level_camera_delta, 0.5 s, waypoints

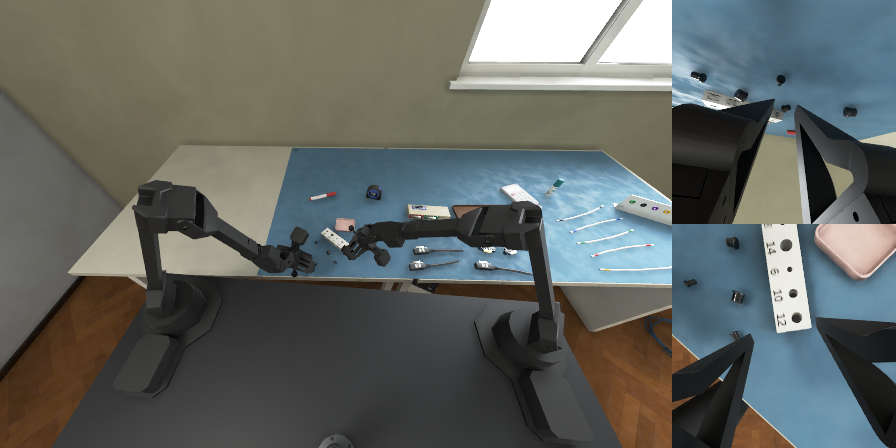R 52 707 486, -35 87 34, 62 -6 79, 60. L -109 719 458, 32 70 64, -88 -3 47, 21. Camera 761, 0 76 65, 100 0 0

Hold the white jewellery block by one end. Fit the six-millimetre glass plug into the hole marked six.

R498518508497505504500 L504514499497501501500
